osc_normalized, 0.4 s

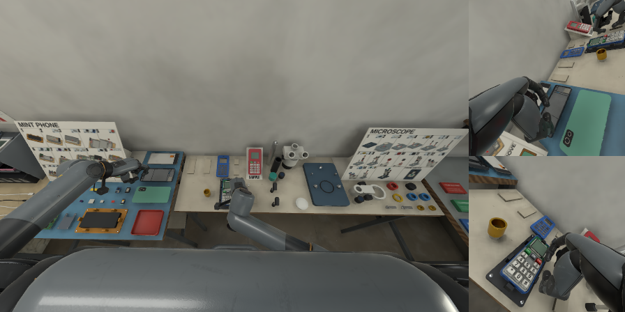R 394 2 48, 1 -2 -100, 99 12 1, 8, tips 17 29 107, 25 63 109, 6 43 73, -13 40 65. L 424 418 140, 1 -1 -100, -82 57 -1, 2, tips 18 -33 108, 25 -60 109, 6 -44 75, -13 -40 67. Base. Camera 121 1 758, 56 1 -83, 2 -100 0

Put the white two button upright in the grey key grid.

[0.123, -0.127, -0.003, -0.066, -0.046, 0.655, 0.86, 0.000, 0.000, 0.000, 0.002, -0.007, -0.001, 0.000, -0.001, 0.007, 0.000, 0.000, 0.000, 0.000, 0.000, 0.000, 0.000, 0.000, 0.000, 0.94, 0.000, 0.000, 0.000, 0.000, 0.000, 0.000, 0.000, 0.000, 0.000, 0.000, 0.000, 0.000, 0.000, 0.000, 0.000]
